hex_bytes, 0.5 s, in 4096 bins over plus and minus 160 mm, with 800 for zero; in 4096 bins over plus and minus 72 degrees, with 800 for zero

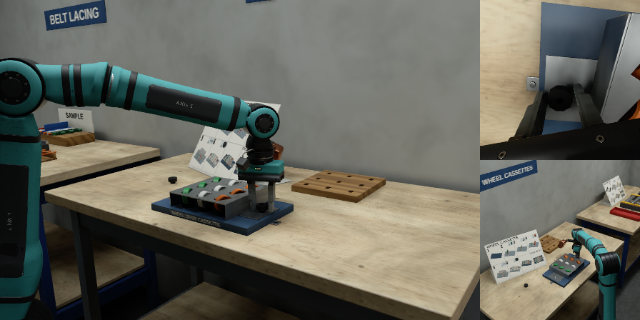R 42 380 1088, 0 100 0, -94 0 34, 38. Camera 420, -1 23 97, 100 4 0

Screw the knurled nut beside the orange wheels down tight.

80480080580B804163A6D
